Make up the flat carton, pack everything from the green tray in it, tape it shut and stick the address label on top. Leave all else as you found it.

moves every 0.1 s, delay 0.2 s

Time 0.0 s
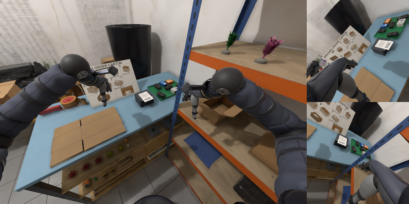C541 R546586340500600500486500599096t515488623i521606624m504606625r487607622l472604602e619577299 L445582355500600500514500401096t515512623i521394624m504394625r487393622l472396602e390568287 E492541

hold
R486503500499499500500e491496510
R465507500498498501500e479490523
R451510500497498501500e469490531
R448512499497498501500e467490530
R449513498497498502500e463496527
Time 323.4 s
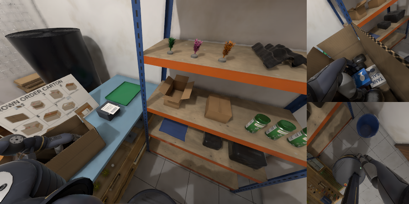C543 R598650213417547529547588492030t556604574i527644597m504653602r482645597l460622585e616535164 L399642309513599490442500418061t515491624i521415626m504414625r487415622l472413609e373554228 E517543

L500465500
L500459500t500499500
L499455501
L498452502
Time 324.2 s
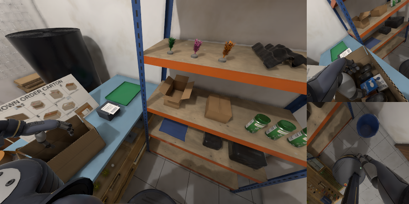C543 R598650213417547529547588492030t556604574i527644597m504653602r482645597l460622585e616535164 L399611309513599491442500418061t515491624i521415626m504415625r487415622l472413609e378545219 E517543

L499484501
hold
hold
L500500501
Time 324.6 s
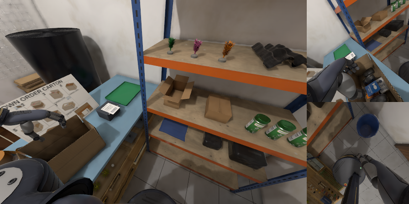C543 R598650213417547529547588492030t556604574i527644597m504653602r482645597l460622585e616535164 L398598309513599490442500418061t515491624i521415626m504415625r487415622l472413609e379542218 E517543

hold
B499500504
B497500512
L500500499 B494500523
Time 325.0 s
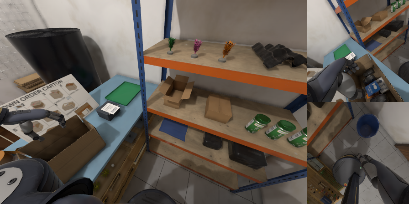C543 R598650213417547529547588492030t556604574i527644597m504653602r482645597l460622585e616535164 L398598310513599490442500418061t515491624i521415626m504415625r487415622l472413609e378542218 E517543

B492500534
R500500500 L499500498 B490500543
B488499551
B486499558
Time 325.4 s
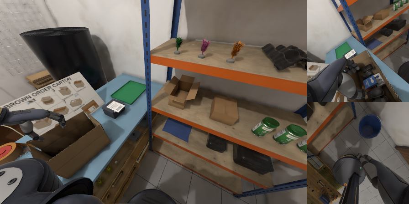C543 R598650213417547529547588492030t556604574i527644597m504653602r482645597l460622585e616535164 L398598310513599490442500418061t515491624i521415626m504415625r487415622l472413609e379542218 E517543

B485499564
L499499499 B483499570
R500500500 B482499574
L500500499 B481499577
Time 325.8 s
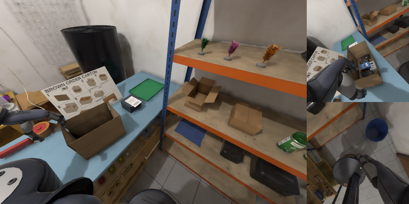C543 R599650214417547529547588492030t556604574i527644597m504653602r482645597l460622585e618535166 L398598309513599490442500418061t515491624i521415626m504415625r487415622l472413609e378542214 E517543

B481499578
B481498579
B482498578
B482499574
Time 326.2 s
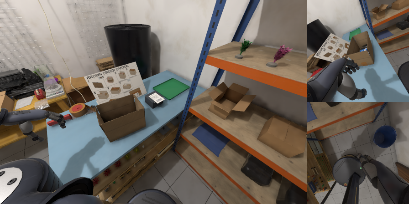C543 R599650214417547529547588492030t556604574i527644597m504653602r482645597l460622585e617535164 L398598309513599490442500418061t515491624i521415626m504415625r487415622l472413609e379542218 E517543

B483499568
R500500500 B484499565
B486499559
B488499551
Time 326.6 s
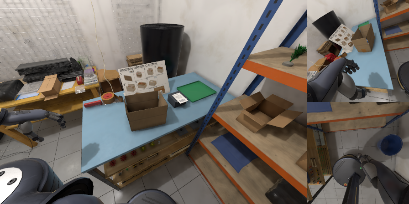C543 R599650214417547529547588492030t556604574i527644597m504653602r482645597l460622585e617535164 L398598309514599490442500418061t515491624i521415626m504415625r487415622l472413609e379542218 E517543

L501500501 B490499542
B492499533
B494499523
R500500499 L501500501 B497499513
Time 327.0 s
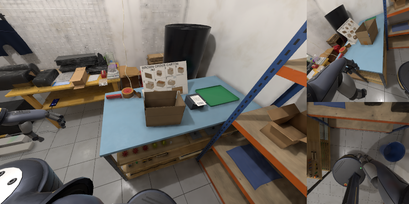C543 R599650214417547529547588492030t556604574i527644597m504653602r482645597l460622585e617535166 L398598309514599490442500418061t515491624i521415626m504415625r487415622l472413609e379542216 E517543

B501500507
B507500515
B516500533
B523501550
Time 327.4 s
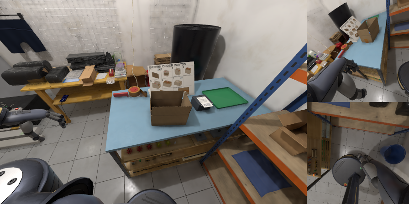C543 R598650214417547529547588492030t556604574i527644597m504653602r482645597l460622585e617535165 L398598310514599490442500418061t515491624i521415626m504415625r487415622l472413609e379542218 E517543

R501500503 L500501502 B525501558
L499500501 B524501554
B519500541
B510500523
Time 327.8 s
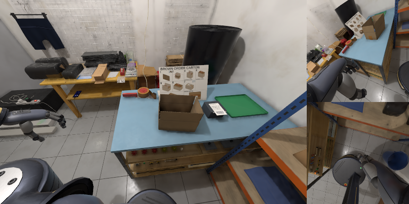C543 R598650214417547529547588492030t556604574i527644597m504653602r482645597l460622585e618535168 L398598309513599490442500418061t515491624i521415626m504415625r487415622l472413609e379542217 E517543

L500500499
R499500497
hold
L501500501
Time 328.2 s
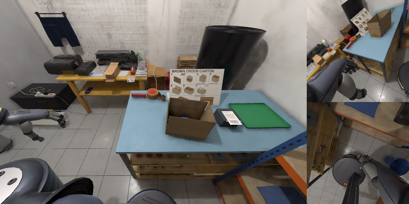C543 R599649213417547529547588492030t556604574i527644597m504653602r482645597l460622585e616535164 L398598309513599490442500418061t515491624i521415626m504415625r487415622l472413609e379542217 E517543

hold
hold
hold
hold
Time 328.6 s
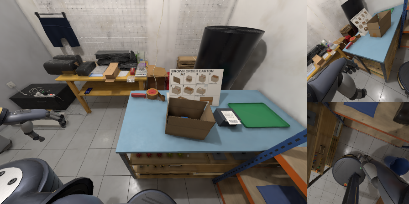C543 R598650213417547529547588492030t556604574i527644597m504653602r482645597l460622585e616535164 L398598310513599490442500418061t515491624i521415626m504415625r487415622l472413609e379542218 E517543

hold
hold
Lt500502500i500497499m500499500
Lt500514500i500484497m500491499r500496500l500499500
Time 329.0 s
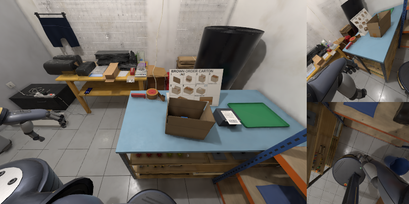C543 R598650213417547529547588492030t556604574i527644597m504653602r482645597l460622585e616535164 L398598310513599490442500418061t515491624i521415626m504415625r487415622l472413609e379542218 E517543

Lt499528495i500472492m500478496r500482497l499490497
Lt499536486i500465485m500468490r500468491l498480491
Lt500530483m500470488r500466487l498472482
Lt500517487i500484489m500476487r500473486l499475481
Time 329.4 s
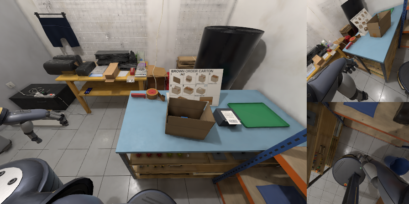C543 R598650213417547529547588492030t556604574i527644597m504653602r482645597l460622585e616535164 L398598310513599490442500418089t514506624i521399622m504405624r487408621l472409608e379542218 E517543

Lt501507493
Ll499492491
Lt501500500i500499500m500500501r500500501l500498498
R501490510501496499500 L513499506501503500500t500495505i500504505m500505505r500505504l501502502
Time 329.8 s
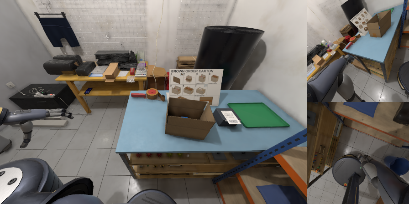C543 R598650213417547529547588492030t556604574i527644597m504653602r482645597l460622585e616535164 L398598310513599490442500418096t514535607i521372607m504371609r487371606l470379588e379542218 E517543

R501475525504491498500 L533497515502509501500r500505504
R501467534505487497500 L545496521502512501500i500505504
R501465537505486497500 L548496522502513501500t500497502i500502501m500502501
R500466537506485497500 L549496520502513501500t501500500m500501500
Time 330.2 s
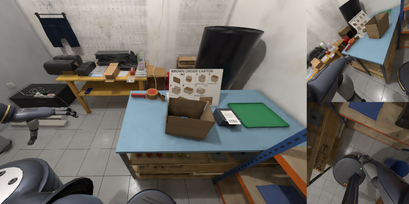C543 R599644219416547525549587498030t556604574i527644597m504653602r482645597l460622585e616532165 L405597313512599491437501422096t515532611i521374610m504374612r487374608l471379588e377542223 E517543

R500467537506485497500 L549496519502512500500t500498500i500503501m500502500
R499468537506485497500e506508502 L549496519502512500500t500501500i500500501m501500500l500501501
R498470537507485497500 L549497519503512501500t500501500i500499500m500499500
R497471538507485497500 L549498519503512500500
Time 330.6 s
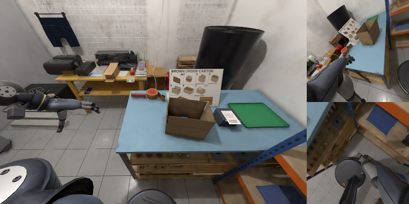C543 R599629234415551510552584516030t556604574i527644597m504653602r482645597l460622585e616530167 L427596322509599491423501436096t515530612i521377612m504376613r487375609l471379588e372543240 E517543

R496472538506485497500 L549498519502512500500
R496473538506485497500 L549499518502511501500
R495474539507484497500 L549500518503511500500
R494476538507484497500 L549500517503512500500
